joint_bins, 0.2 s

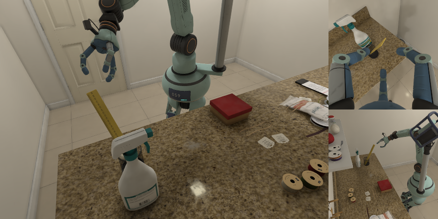R joints 24 3 108 67 34 47, 561 -116 1193, 77 18 -61, -24 -81 -53, 69, tips 0 -43 147, 37 21 147, -37 21 147. Torso joints 271. Camera 986 289 1441, -73 -32 -61, -36 93 -5

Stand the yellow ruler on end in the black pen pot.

done
